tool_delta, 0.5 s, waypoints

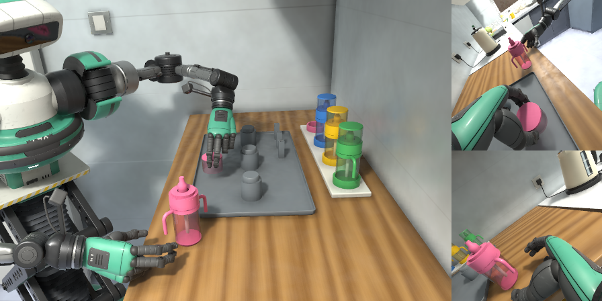R -166 470 618, 62 34 71, 76 0 -65, 74, tips 15 2 124, 23 91 125, 6 91 125, -10 40 66, -21 39 60. L -59 446 951, -13 99 -1, 0 1 100, 49, tips 15 -16 124, 24 -81 126, 6 -80 125, -9 -40 61, -21 -40 55. Base. Camera 516, -2 41 91, 100 5 0

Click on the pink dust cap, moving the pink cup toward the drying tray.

R500500500500500500499t500500500i500500500m500500499r500500500l500500501 L528398442509500440485t501477495i499513499m500512498r500500497l500499496 B500500500
